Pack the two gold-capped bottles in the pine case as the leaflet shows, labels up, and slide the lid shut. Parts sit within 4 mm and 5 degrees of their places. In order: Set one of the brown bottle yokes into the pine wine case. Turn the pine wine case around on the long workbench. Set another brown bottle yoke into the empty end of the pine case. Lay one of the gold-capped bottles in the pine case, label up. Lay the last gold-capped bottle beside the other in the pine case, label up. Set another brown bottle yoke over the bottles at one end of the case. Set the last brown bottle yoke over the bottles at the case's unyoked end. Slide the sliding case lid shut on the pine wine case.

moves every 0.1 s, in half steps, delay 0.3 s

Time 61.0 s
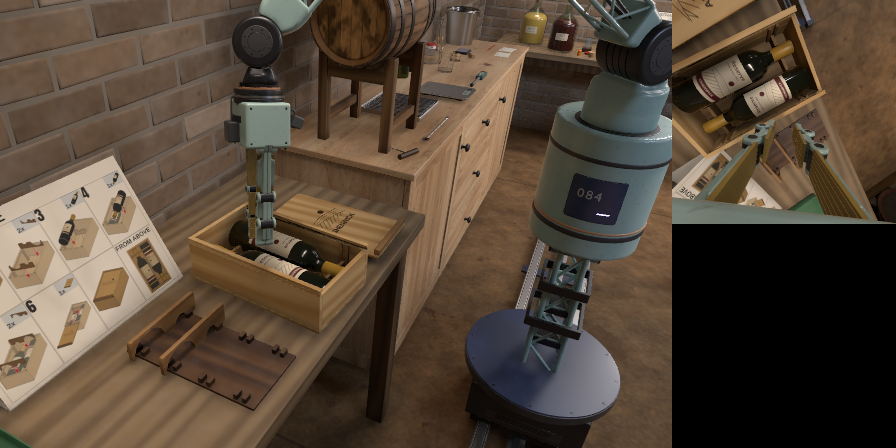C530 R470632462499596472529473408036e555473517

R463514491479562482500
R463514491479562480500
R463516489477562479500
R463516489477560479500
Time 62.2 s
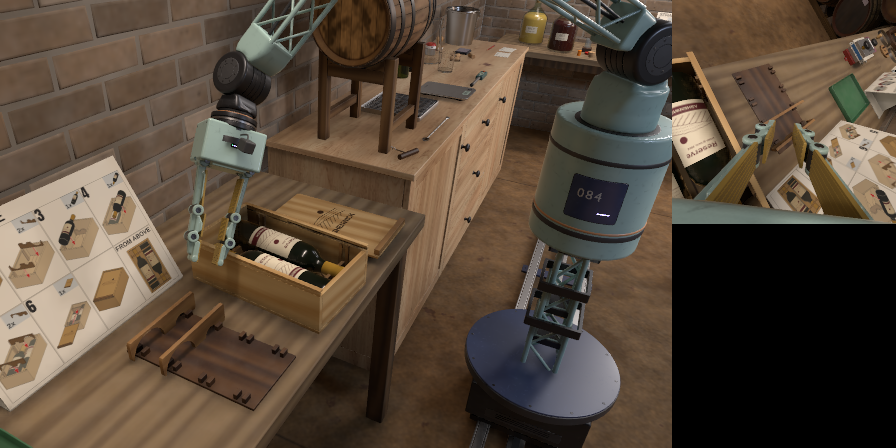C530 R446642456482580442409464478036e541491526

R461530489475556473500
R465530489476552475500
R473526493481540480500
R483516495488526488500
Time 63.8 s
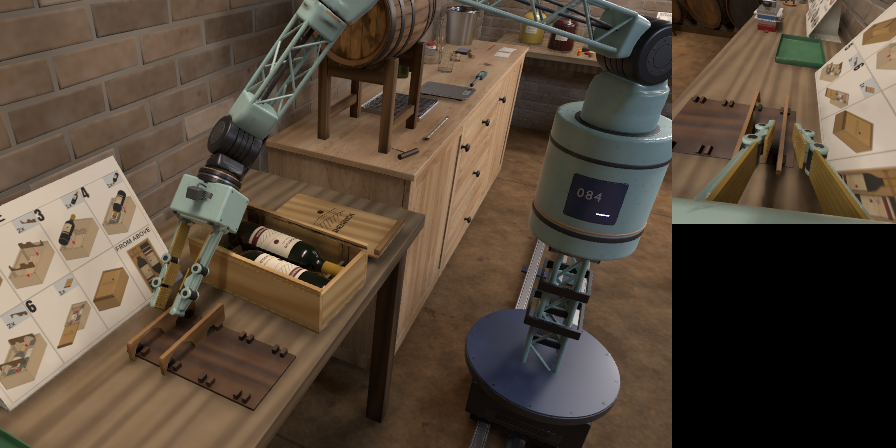C530 R430665446469571437410501544036e532518521

hold
hold
R500500500500502500465
hold
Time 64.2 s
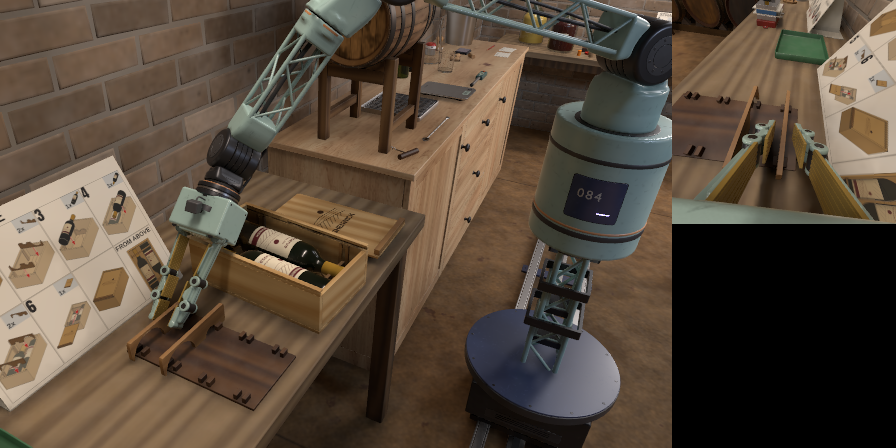C530 R429669445469571437410500544036e531521520

hold
hold
hold
hold
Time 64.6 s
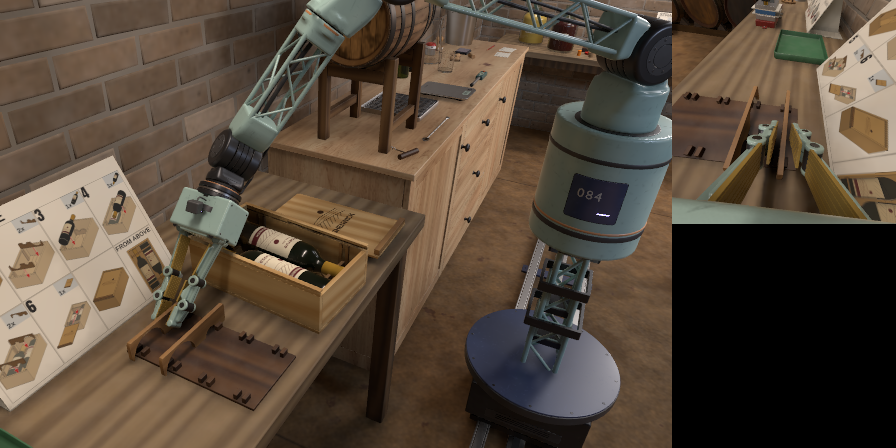C530 R429669445468571437411500545011e531521520

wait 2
R500474500
R500446500
R502416502502498500500
R506402503
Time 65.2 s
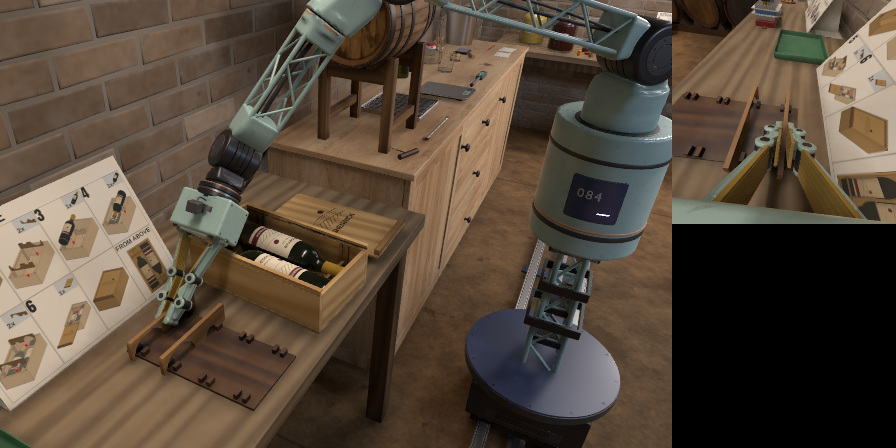C530 R429669445468571437411500545007e532520520

R523398508500498498500
R544406516497498495500
R568430527495498495500
R589452535495498495500
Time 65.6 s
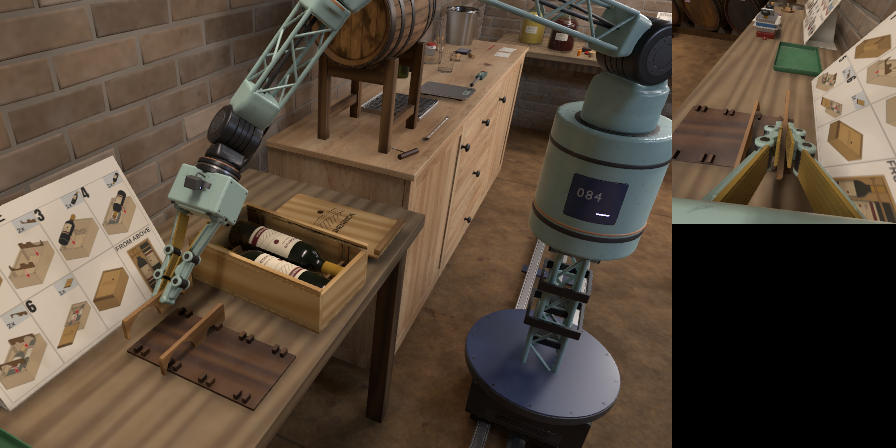C530 R430651446467570437411499545007e537503522

R601470537493498497500
R605482538495498495500
R606490540495498495500
R606494540
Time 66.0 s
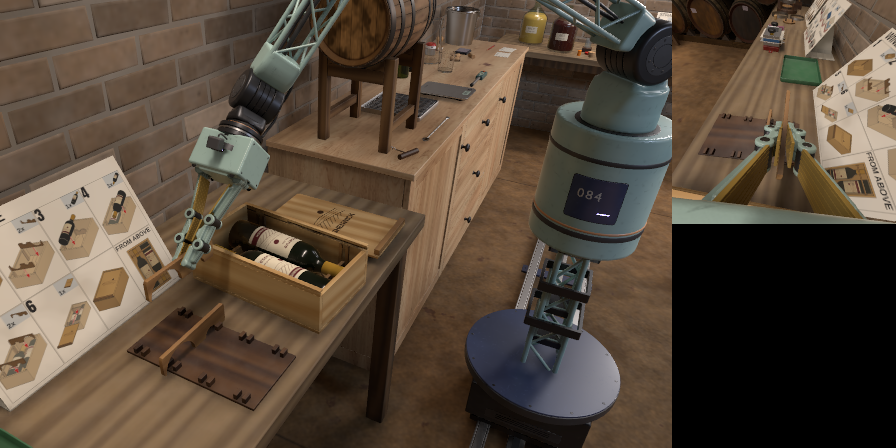C530 R445637452467568435411501546007e545484526

R604500542499498496500
R606506540501500496500
R606510540503502496500
R604514540505502497500
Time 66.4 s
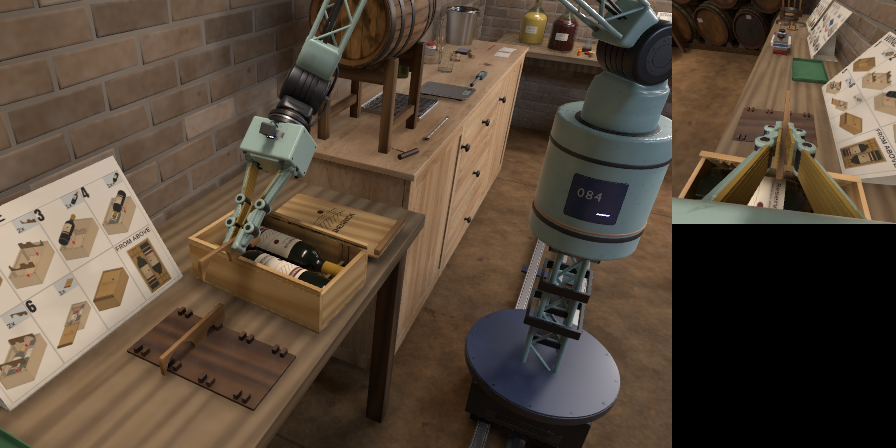C530 R467634461466566433412503547007e551473531

R605520538507502497500
R601522537509500498500
R584522532509500498500
R561520524507500497500
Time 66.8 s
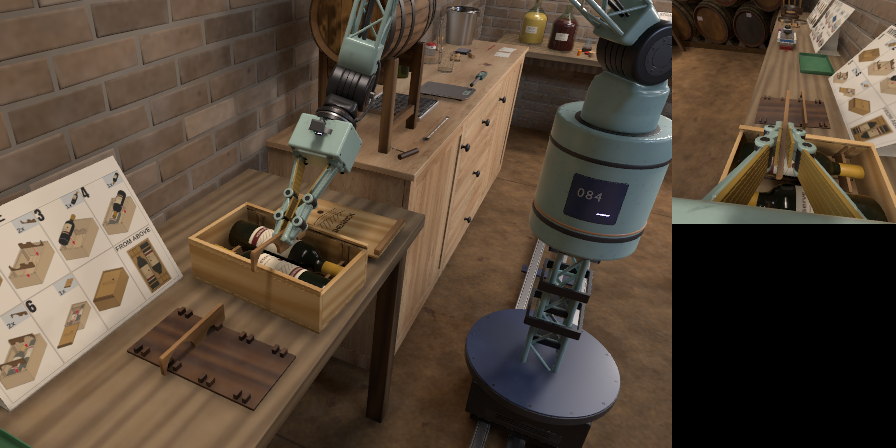C530 R489636470463567436414501550007e555466532

R533514510
R512506502
hold
hold
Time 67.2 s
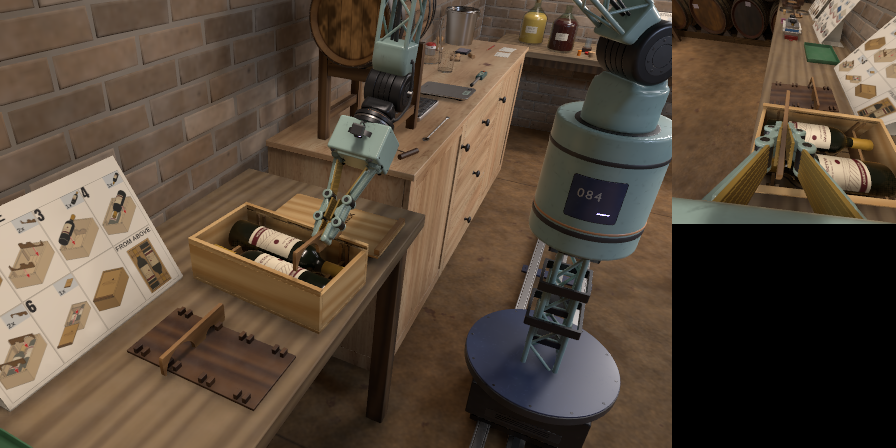C530 R505640476462570439415499552007e556465532

R500512500
R500522500
R500528498
R500528500
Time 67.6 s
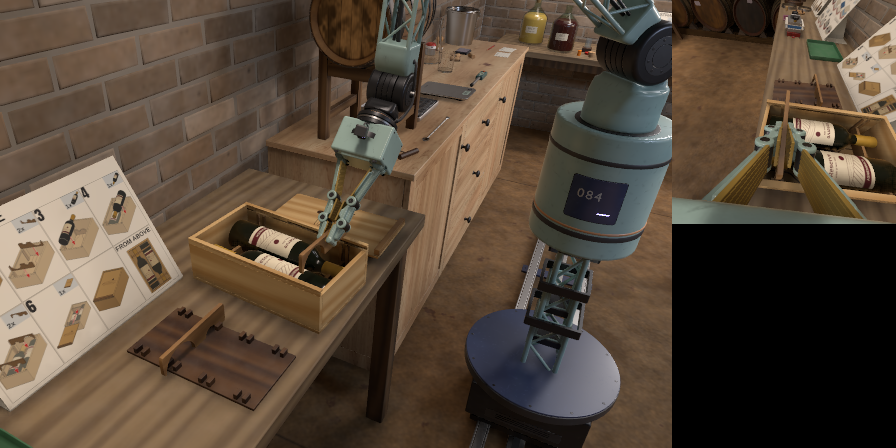C530 R506641476464571439414500551007e556465532

R500530500
R500534500
R500540500
R500544500
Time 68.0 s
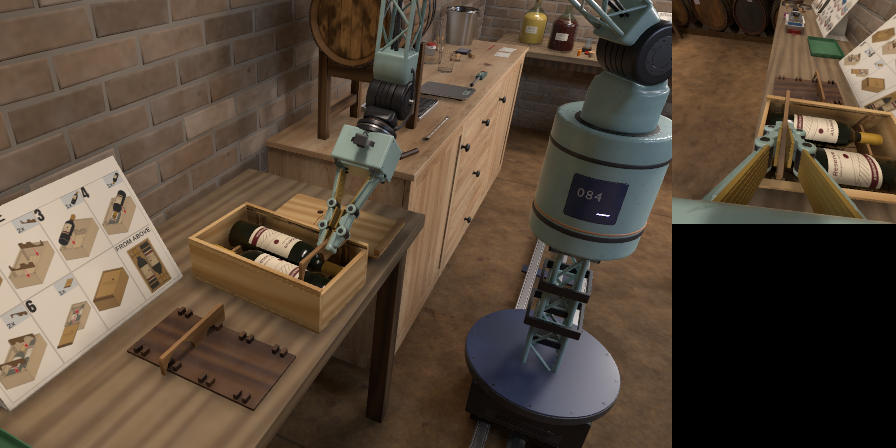C530 R506646476464571439414500551007e552471531

R500540500
R500528500
hold
R500504500
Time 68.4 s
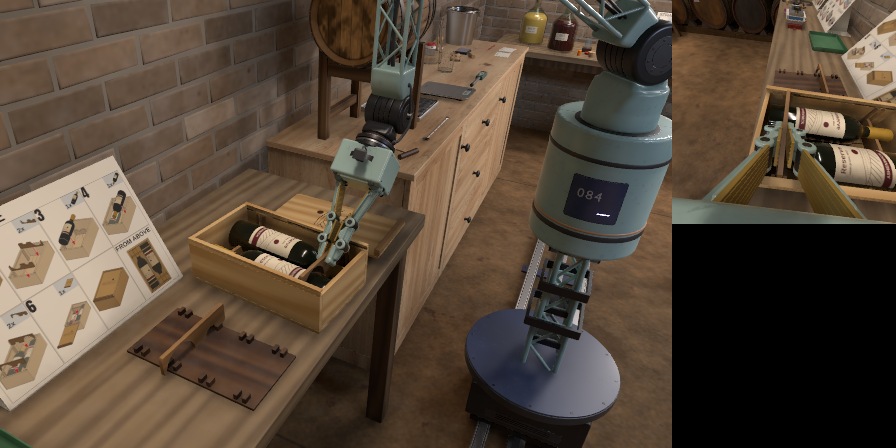C530 R506655476464571439414500551007e547479530

R500500500
hold
R500500500502500500515
hold
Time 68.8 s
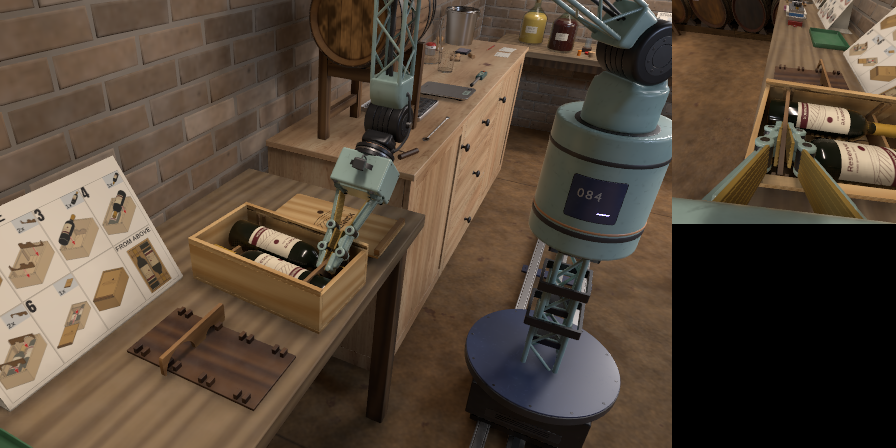C530 R506658476463570439414500551007e546481529

hold
hold
R500496500
R501474504
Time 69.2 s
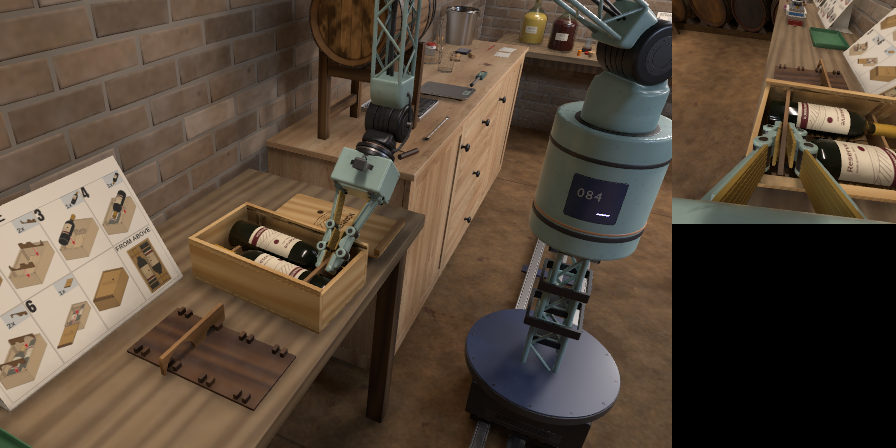C530 R506658476463571440414499551022e546480529

R503448505500498500514
R496424501499490504500
R483418493498478512500
R469432482498462522500
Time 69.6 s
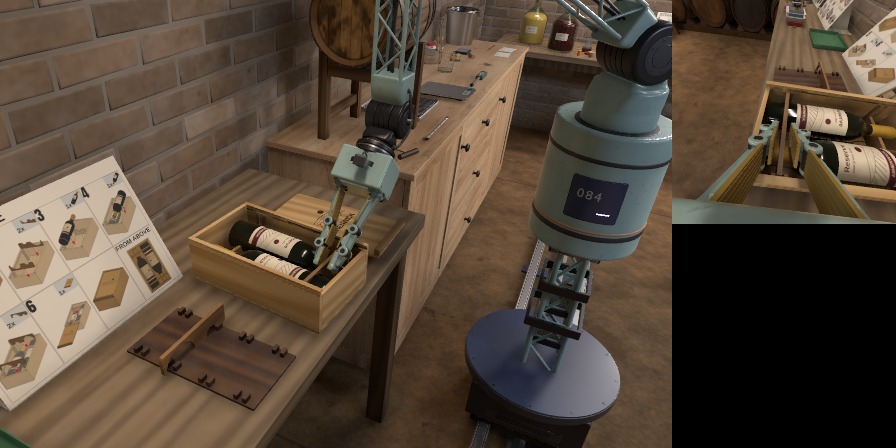C530 R506652476463571440414499551031e549475530

R459448470499448528500
R451464466498442532500
R451474466498440534500
R451480466499440536500
